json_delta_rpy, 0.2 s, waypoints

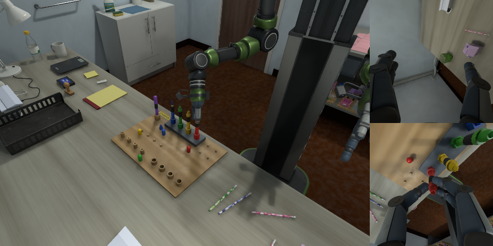R 406 -283 145, -2 0 -100, -78 -63 2, 7, tips 0 -13 145, 12 10 146, -12 13 147. L 545 222 406, 86 0 -51, -51 0 -86, 126, tips 0 75 145, 12 -74 147, -12 -74 147. Base. Camera 1047 142 775, -60 -46 -65, -60 80 -1

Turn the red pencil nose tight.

{"right": {"position": {"x": 0.9, "y": 0.3, "z": -0.1}, "rotation": {"roll": -0.2, "pitch": -1.0, "yaw": -32.1}, "grip": 0.00, "thumb": {"thumb_x": 0.0, "thumb_y": 7.3, "thumb_z": -2.7}, "index": {"index_x": 0.0, "index_y": -4.0, "index_z": -1.8}, "middle": {"middle_x": 0.0, "middle_y": -5.2, "middle_z": -1.8}}, "left": {"position": {"x": 0.3, "y": -0.2, "z": 0.0}}, "base": {"forward": 0.2, "left": 0.0, "turn_left": 0.0}}
